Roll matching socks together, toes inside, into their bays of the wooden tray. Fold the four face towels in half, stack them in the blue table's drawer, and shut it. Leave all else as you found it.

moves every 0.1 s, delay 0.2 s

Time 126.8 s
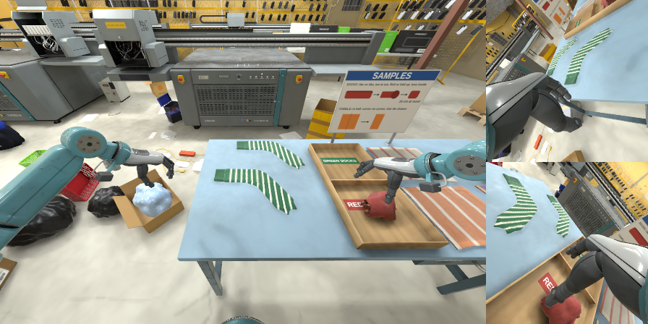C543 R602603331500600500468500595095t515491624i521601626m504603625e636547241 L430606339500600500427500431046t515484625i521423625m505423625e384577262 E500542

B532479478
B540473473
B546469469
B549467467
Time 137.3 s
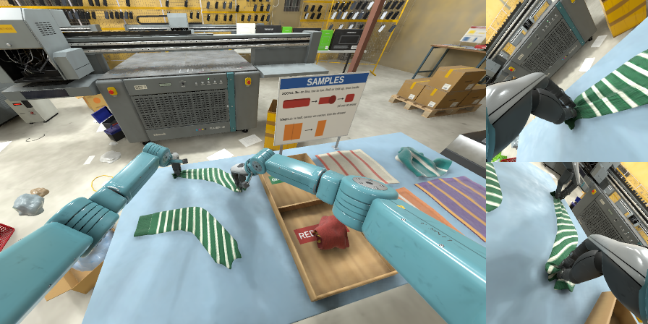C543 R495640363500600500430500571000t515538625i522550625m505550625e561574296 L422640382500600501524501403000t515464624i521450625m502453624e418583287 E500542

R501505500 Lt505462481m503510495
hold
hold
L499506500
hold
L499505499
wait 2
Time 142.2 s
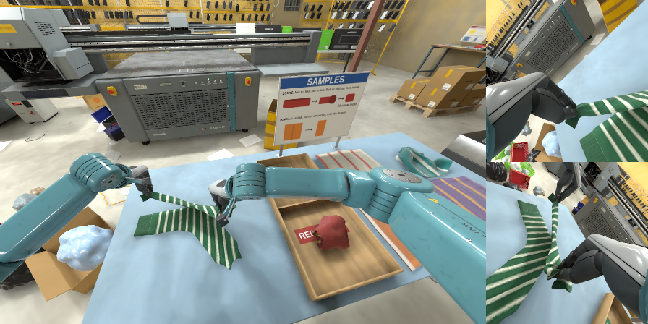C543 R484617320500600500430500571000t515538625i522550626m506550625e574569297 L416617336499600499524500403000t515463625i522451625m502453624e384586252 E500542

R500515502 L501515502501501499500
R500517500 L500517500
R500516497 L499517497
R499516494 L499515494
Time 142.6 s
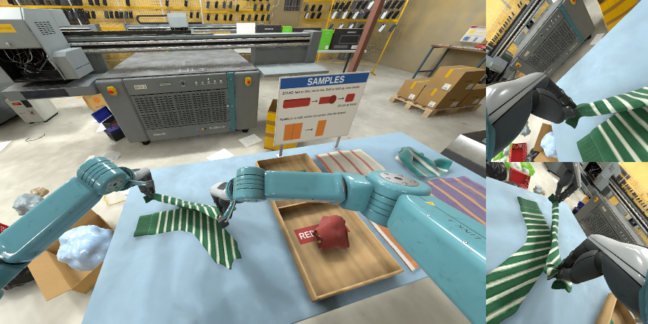C543 R484621321500600500430501571000t515538625i522550626m506550625e574571296 L416621337500600500523500403000t515463625i522451625m502453624e385587252 E500542

R498514492 L498514492
R497513490 L497513490
R497512489 L497513489
R497511488 L497511488
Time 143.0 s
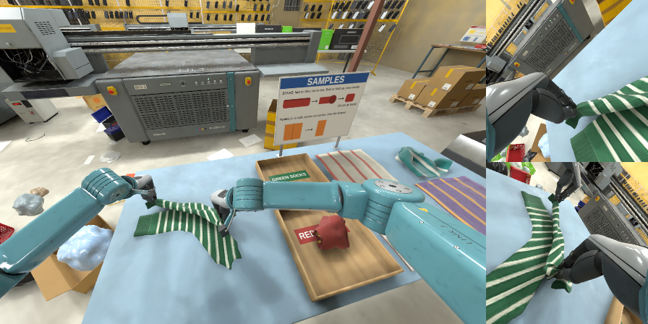C543 R483628319500600500430501571000t515538625i522550626m506550625e573575294 L416628335500600500523500403000t515463625i522451625m502453624e384589248 E500542

R497510487 L497509487
R496509486e497506497 L496509486
R496508485e497505497 L496508486
R496507485e497506497 L496507485
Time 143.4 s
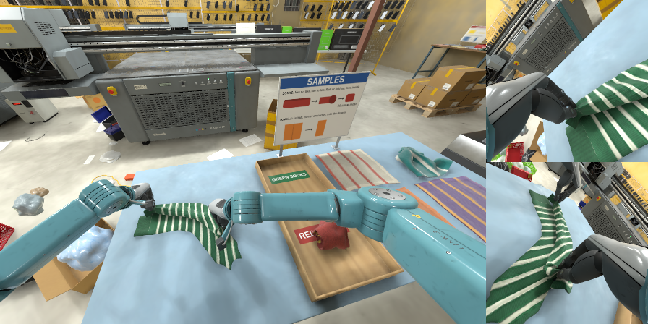C543 R482633314500600500430501571000t515538625i522550626m506550625e572579293 L415633330500600500523500403000t515463625i522451625m502453624e382589243 E500542

R496507485e497508497 L497507485
R497506486e497507497 L496506486
R497505487e497506497 L496504487
R497503490e497504497 L497503490
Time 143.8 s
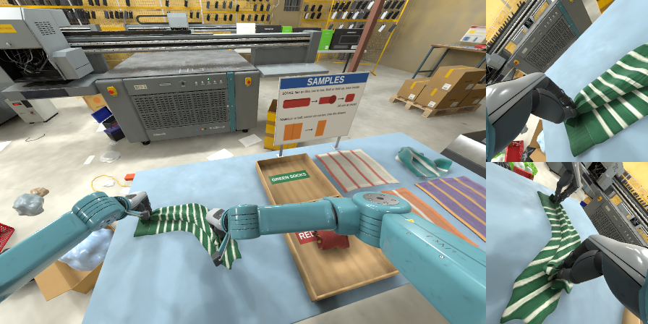C543 R480636307500600500430500571000t515538625i522550626m506550625e571582291 L413636323500600500523500403000t515463625i522451625m502453624e380587237 E500542

R498502493e498503498 L499503493
Re499501499
R500500499 L500500499
hold
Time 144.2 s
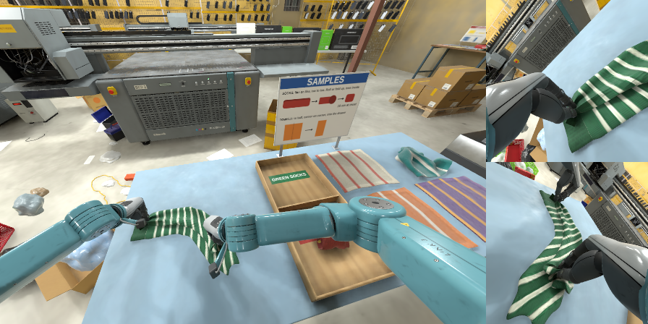C543 R479638303500600500430500571000t515538625i522550626m506550625e570584290 L412638319500600500523500403000t515463625i522451625m502453624e378585233 E500542

hold
R501501499t504539480m499489493 L500501499
R501502497t502524490i498489495m499501498 L500501498t503475489i498513494m502502498
R501503496t500491500i500518502m499518501 L500501498t501500498i500491500m501484501
R502502497t499468500i501538501m497534502 L501501498t500519500i500475500m501475501
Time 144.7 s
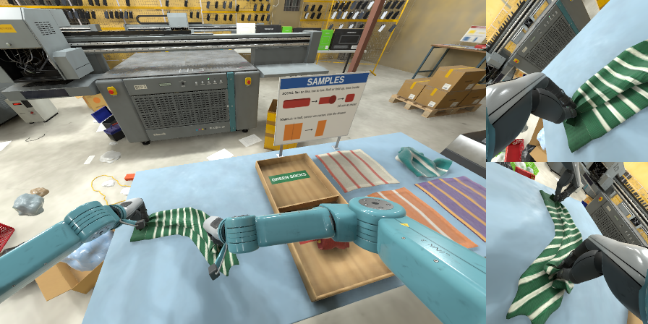C543 R479638302500600500430500571000t516538625i522550626m508550625e570585290 L412638318500600500523500403000t515463625i522451625m502453624e377585233 E500542

R502501498t500462499i499539499m498533501 L501501498t500523500i500474500m501473501
R502501497i499526498 L501500498i499477499m501483500
R502501497t500487498i498516496m499513498 L500500498t500508500i499491500
R502500497i500504498 L500501498m500498500
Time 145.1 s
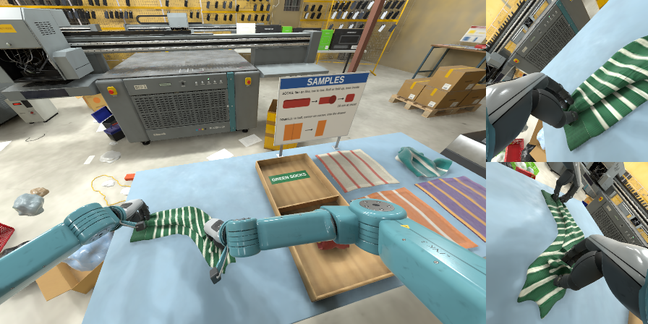C543 R480639301500600500430500571049t515515626i522581628m505578627e570585290 L412638318500600500523500403028t515475624i522432626m504431625e377585232 E500542

R502500497i500501500m500504500 L501501498
R502500497i500497501m500501500 L501500498i500501500
R502500497i500498501 L501500498
R502500497 L500501498
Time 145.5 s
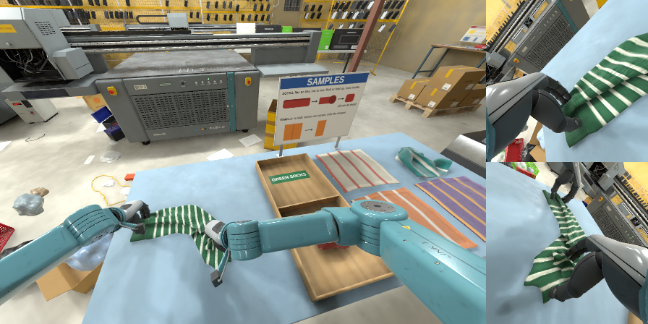C543 R481639300500600500430500571074t515503624i521593624m504591625e571585289 L412639317500600500523500403045t515483624i521423625m504423625e377585232 E500542

R502500497 L500501498
R501500497 L501501498
R501500497 L501501498
R502500497 L501501498
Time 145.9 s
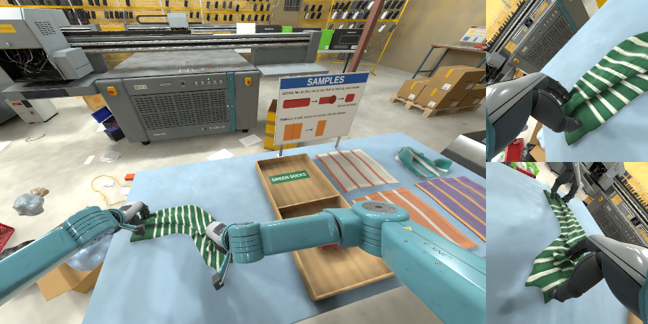C543 R482639298500600500430500571073t515502624i521591625m504591625e572586289 L413639316500600500523500403044t515483624i521424625m504423625e377584231 E500542

R502500497
R502500497 L500498499
R502500497 L498490497
R502501497 L495482495
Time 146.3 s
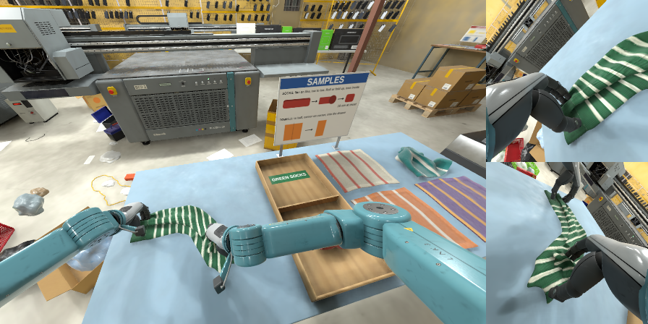C543 R482639297500600500430500571073t515502624i521591625m504591625e573586288 L413639315500600500523500403044t515483624i521424625m504423625e377585231 E500542

R502501497 L494478495
R502500497 L494477495e488478500
R502500497 L494477495e488476500
R501500498 L494477495e490475500
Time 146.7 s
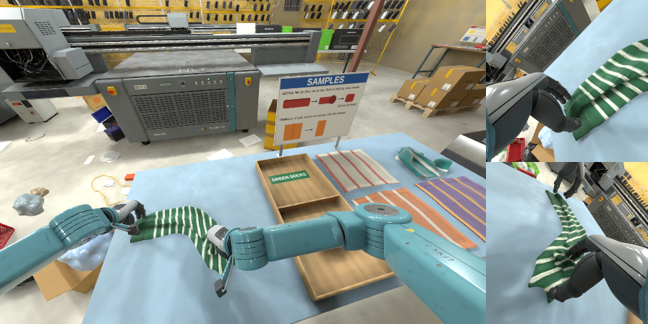C543 R483639296500600500430500571073t515502624i521591625m504591625e574587288 L411631313500600500523500403044t515483624i521424625m504423625e372577230 E500542

R501500497 L494476495e490472499
R501500497 L494477495
R501500498 L494477495
L495479495
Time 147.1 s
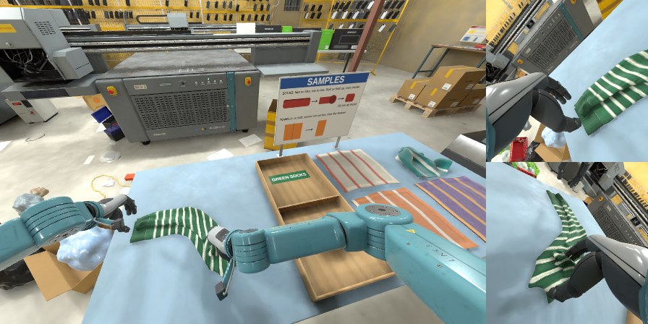C543 R484639294500600500430500571073t515502624i521591625m504591625e574587288 L408621311500600500523500403044t515483624i521424625m504423625e368565229 E500542

L498487497
hold
hold
hold
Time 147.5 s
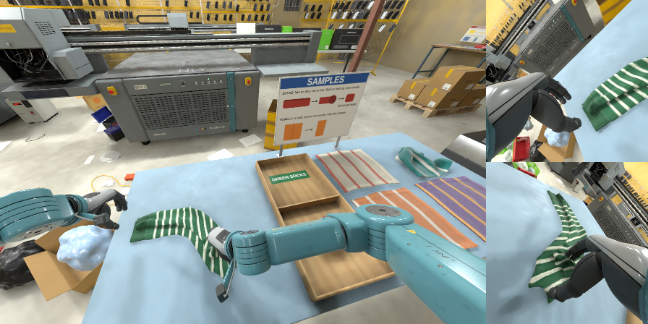C543 R484639294500600500430500571073t515502624i521591625m504591625e574587288 L407614309500600500523500403044t515483624i521424625m504423625e366554230 E500542

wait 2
R499500499501503500500
R499500499501505501500
R499501498500506501500
R498501499500507500500e493503499
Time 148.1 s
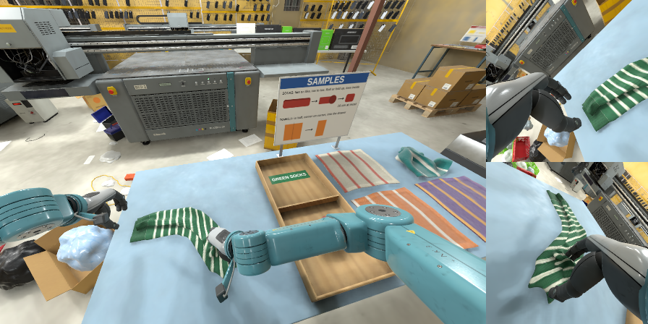C543 R484639294500600500431500573073t515502624i521591625m504591625e574587287 L407614309500600500523500403044t515483624i521424625m504423625e366554229 E500542

R498501499500506500500
R499500499500504500500
hold
hold
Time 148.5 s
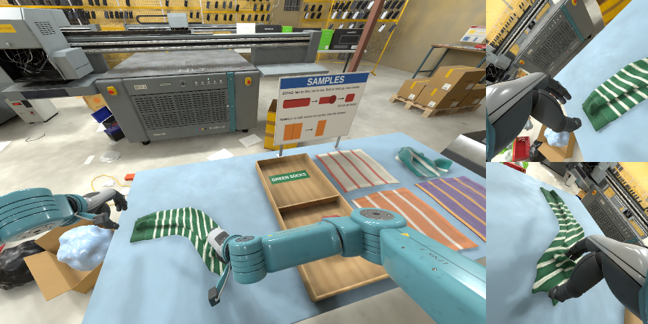C543 R483639293499600500438499579073t515502624i521591625m504591625e572589286 L407614309500600500523500403044t515483624i521424625m504423625e366554229 E500542

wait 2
R500501500
R500503500
R500504500
R500504500
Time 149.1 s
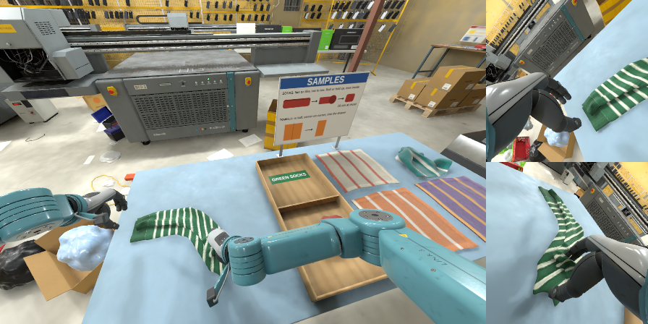C543 R483640293499600500439499579073t515502624i521591625m504591625e571590286 L407614309500600500523500403044t515483624i521424625m504423625e366554230 E500542

hold
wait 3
R500503500t500507500i500495500m500495500
R499503501
R499503502t500507500i500495500
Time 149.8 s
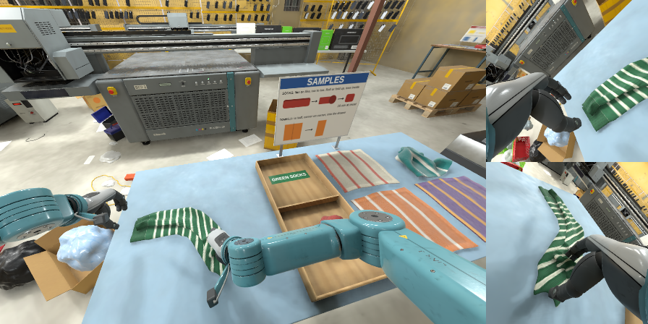C543 R483640293499600501439498579073t515502624i521590625m504591625e571590286 L407614310500600500523500403044t515483624i521424625m504423625e366554230 E500542

R499503502t500506500i500495500m500495500
R499503502t500506500i500495500m500495500
R499503502i500495500m500495501
R499503502t500504500i500494500m500495501
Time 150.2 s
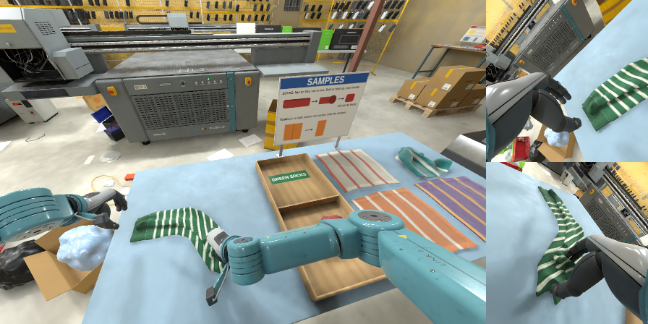C543 R482640294499600501439498579061t515510624i521586625m504586624e571590286 L407614310500600500523500403044t515483624i521424625m504423625e366554230 E500542

R499503502t500504500
R499503502i500495500m500495500
R499503501t500503500i500495500m500495500
R499503501t500503500i500495500m500496500
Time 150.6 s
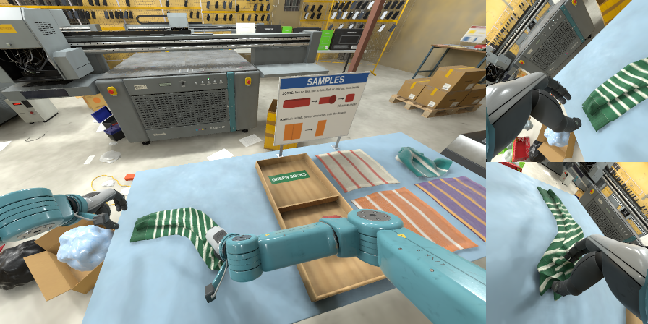C543 R481640295499600501439498579050t515516624i521580625m504580625e570590286 L407614310500600500523500403044t515483624i521424625m504423625e366554230 E500542

R499503502t500503500i500495500m500496500
R499503502t500503500i500495500m500496500
R499503502t500503500i500495500m500496500
R499503502t500503500m500496500
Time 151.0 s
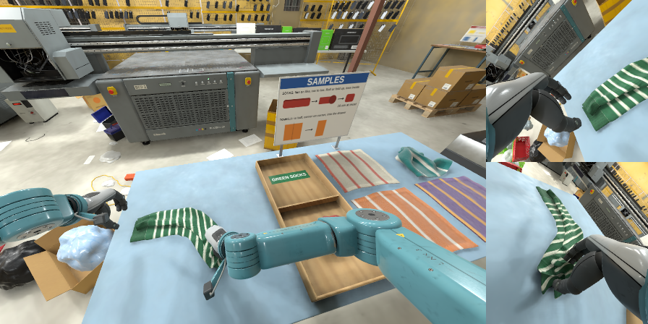C543 R481640296499600501439498579043t515518624i521576625m504576625e569590286 L407614310500600500523500403044t515483624i521424625m504423625e366554230 E500542

R499503502t500503500i500496500m500496500
R499503502t500503500i500496500m500497501
R499503502t500503500i500496500m500497501
R499503502t500504500i500496500m500496500
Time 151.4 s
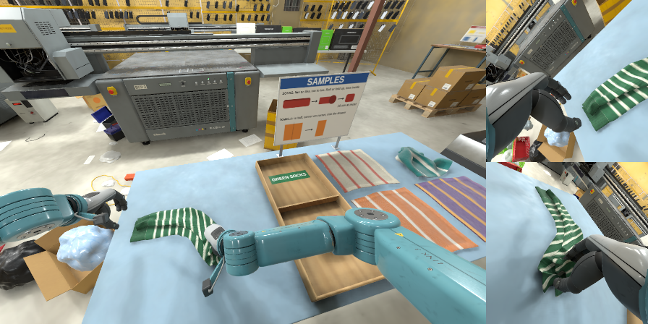C543 R480640297499600501439499579034t515522624i521571625m504571624e568589287 L407614310500600500523500403044t515483624i521424625m504423625e366554230 E500542

R499503502i500496500m500496500
R499503502t500504500i500496500m500496500
R499503502t500504500i500497500
R499503502i500497501m500497501
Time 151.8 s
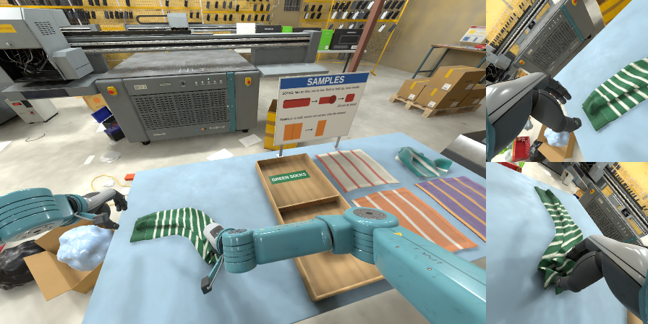C543 R479640298499600501439499579027t516525624i521567625m504567625e568589287 L407614310500600500523500403044t515483624i521424625m504423625e366554230 E500542

R499503502t499504500i500497501m500497501
R499503502t499504500i500497501m500497501
Rt499504500i501495500m500496500
R500504501t500505500i501495500m500496500
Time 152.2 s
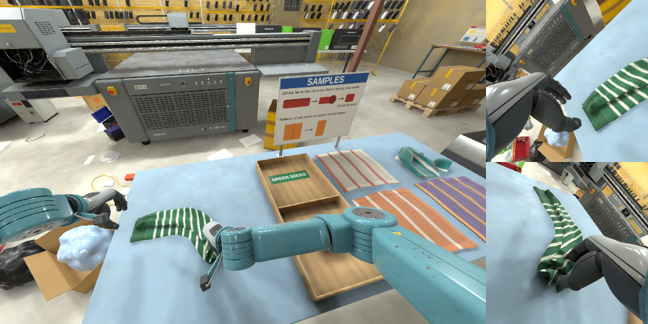C543 R478640299499600501439499579019t516528624i521562625m504562625e567589287 L407614310500600500523500403044t515483624i521424625m504423625e366554230 E500542

Rt500505500i500495500m500496500
Rt500505500i500495500m500496500
R501503499t500506500i500495500m500496500
Rt500506499i500494499m500495500
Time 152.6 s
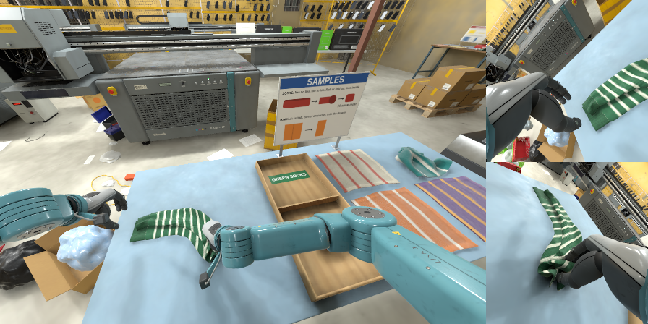C543 R478640300499600501439499580010t515532625i521557626m504558625e567589287 L407614310500600500523500403044t515483624i521424625m504423625e366554230 E500542

Rt500507499i500494499m500495500
Rt500503499i500496499m500495500
Ri500499500m500494500
Rt500513496i499493497m500497498
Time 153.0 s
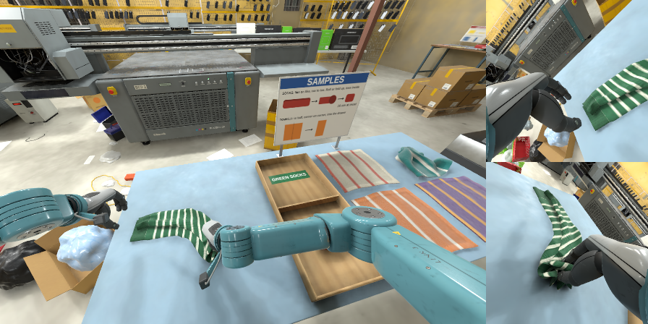C543 R478640300499600501439499579005t515534625i521553626m504554626e567589287 L407614310500600500523500403044t515483624i521424625m504423625e366554230 E500542

Rt502527490i498485493m501493495
Rt504538482i497477488m501490493
Rt504539481i498476488m501488494
hold
hold
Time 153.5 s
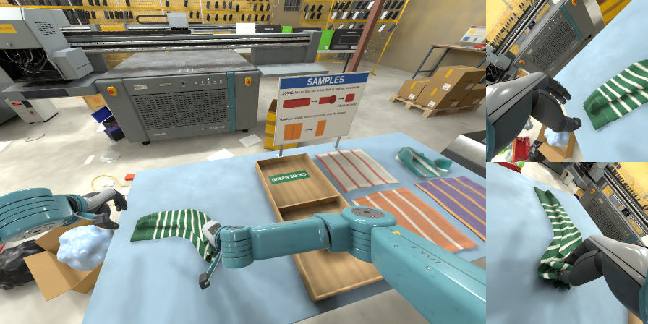C543 R478640300499600500439499579001t515535625i521551626m504552625e567589287 L407614310500600500523500403044t515483624i521424625m504423625e366554230 E500542

Rt505539480i498475487
hold
R501501500
R500497500
R499491501500499499500
R498486502500498499500
R497484503499497499500
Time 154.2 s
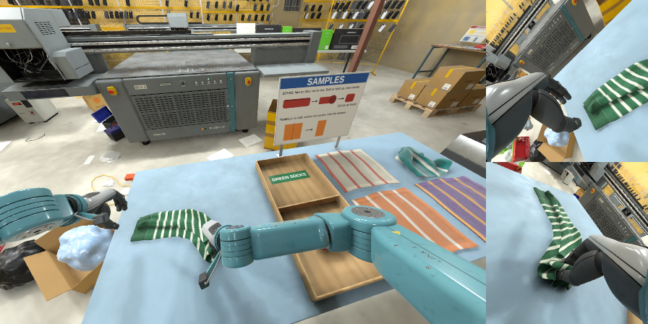C543 R478638300500600500439500579001t515536625i521551626m503551625e566588288 L407614309500600500523500403044t515483624i521424625m504423625e366554229 E500542

R496483504499497500500
R494484506500497500500
R492487507500496500500
R490489508500496500500m501489494
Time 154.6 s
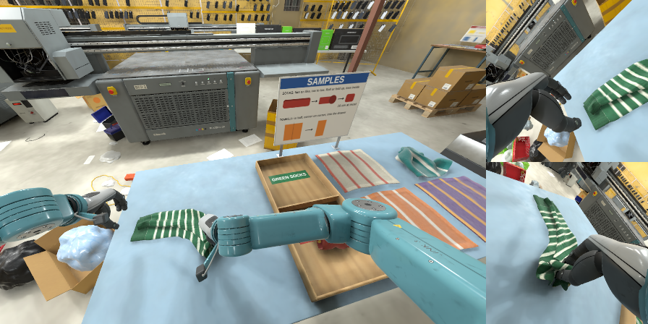C543 R476632301500600499436501577000t516536625i521551626m504551625e566585290 L407614309500600500523500403044t515483624i521424625m504423625e366554229 E500542

R489491509500497500500
R489493510500497500500
R488494510500497500500t505538481
R488495510500496500500
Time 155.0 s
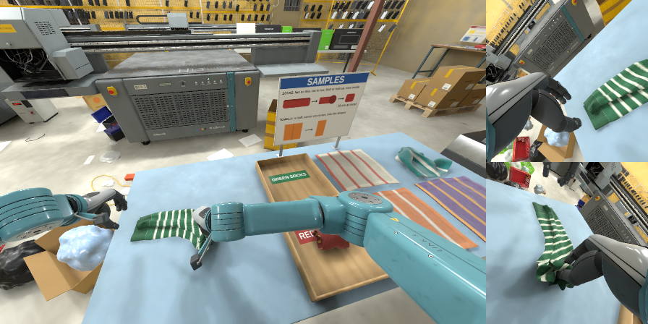C543 R471627305501600499432501573000t515537624i521551626m502547623e562581293 L407614309500600500523500403044t515483624i521424625m504423625e366554230 E500542

R487497511500496500500e490491505
R487499511500496501500
R487500511500495501500i497473487
R488501511501494500500i497473486
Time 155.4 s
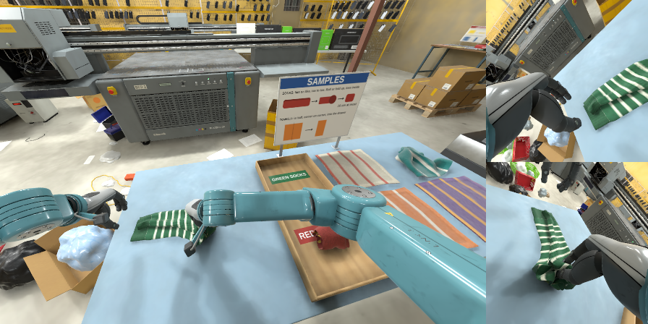C543 R467625309501600499428501569000t515538625i521552626m502547623e558579294 L407614309500600500523500403044t515483624i521424625m504423625e366554230 E500542

R488502511501493500500m503492496
R487503511500493500500
R487504511500493500500m501491495
R487505510500492501500
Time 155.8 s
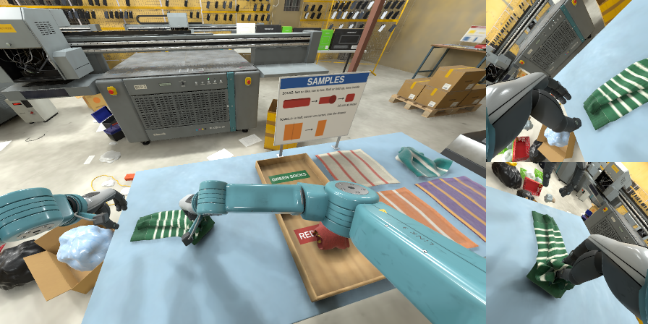C543 R460626315501600500421501562000t517538625i522552626m507548624e552576295 L407614309500600500523500403044t515483624i521424625m504423625e366554230 E500542

R487505509500491501500
R487506507500491500500
R487508506500491500500
R487510505500490500500
